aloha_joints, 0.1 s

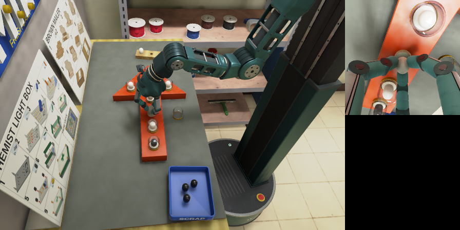R joints 4 12 99 -10 -72 -165, 512 -48 75, 0 0 -100, -94 33 0, 14, tips 0 -16 152, 14 8 152, -13 8 152. Torso joints 816. Base. Camera 678 545 751, -26 -60 -76, -94 33 6
[0.066, 0.218, 1.720, -0.183, -1.260, -2.876, 0.10, 0.000, -0.016, 0.152, 0.014, 0.008, 0.152, -0.013, 0.008, 0.152, 0.816, 0.000, 0.000, 0.000]

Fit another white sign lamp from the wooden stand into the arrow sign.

[0.066, 0.216, 1.711, -0.183, -1.248, -2.874, 0.00, 0.000, 0.007, 0.138, -0.015, -0.009, 0.130, 0.015, -0.008, 0.131, 0.816, 0.000, 0.000, 0.000]
